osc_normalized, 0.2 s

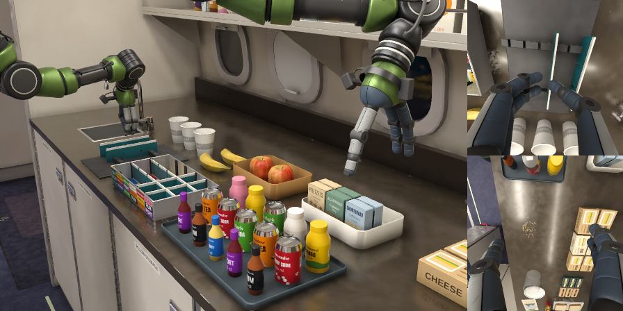R 501 -733 305, 0 0 -100, 100 0 0, 126, tips 0 -75 146, 12 74 147, -12 74 147. L 608 297 114, 0 -1 -100, 16 99 -1, 9, tips 0 13 146, 12 -13 147, -12 -12 146. Base. Camera -192 -1174 579, 62 72 -32, 76 -65 -1

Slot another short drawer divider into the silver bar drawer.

[0.000, 0.000, 0.000, 0.000, 0.000, 0.000, -1.00, 0.000, 0.000, 0.000, 0.000, 0.000, 0.000, 0.000, 0.000, 0.000, 0.012, 0.035, 0.000, 0.000, 0.000, 0.000, 0.86, 0.000, 0.000, 0.000, 0.000, 0.000, 0.000, 0.000, 0.000, 0.000, 0.000, 0.000, 0.000]
